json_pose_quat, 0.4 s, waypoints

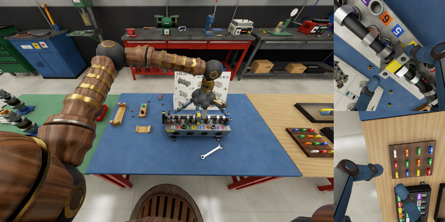R 499 -796 257, 0 0 -100, 74 -67 0, 39, tips 0 -29 179, 145 0 158, 0 29 178, -140 0 163. L 587 -104 170, 0 0 -100, -99 -16 0, 71, tips 0 51 181, 146 0 158, 0 -40 178, -144 0 160. Base. Head 10 48. Camera 112 9 693, 65 12 -75, 18 -98 0
{"right": {"position": [0.499, -0.796, 0.257], "rotation": [0.000, 0.914, 0.407, 0.000], "gripper": 0.039, "thumb": [0.000, -0.029, 0.179], "index": [0.145, 0.000, 0.158], "middle": [0.000, 0.029, 0.178], "ring": [-0.140, 0.000, 0.163]}, "left": {"position": [0.587, -0.104, 0.170], "rotation": [0.002, 0.761, -0.649, 0.000], "gripper": 0.071, "thumb": [0.000, 0.051, 0.181], "index": [0.146, 0.000, 0.158], "middle": [0.000, -0.040, 0.178], "ring": [-0.144, 0.000, 0.160]}, "base": [0.000, 0.000, 0.000], "head": [0.176, 0.841]}

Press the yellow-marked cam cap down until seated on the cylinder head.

{"right": {"position": [0.501, -0.796, 0.257], "rotation": [0.000, 0.914, 0.407, -0.001], "ring": [-0.146, 0.000, 0.157]}, "left": {"position": [0.562, -0.108, 0.168], "rotation": [-0.001, 0.761, -0.648, 0.002], "gripper": 0.065, "thumb": [0.000, 0.042, 0.178], "middle": [0.000, -0.042, 0.179], "ring": [-0.146, 0.000, 0.157]}, "base": [0.001, 0.000, 0.001]}
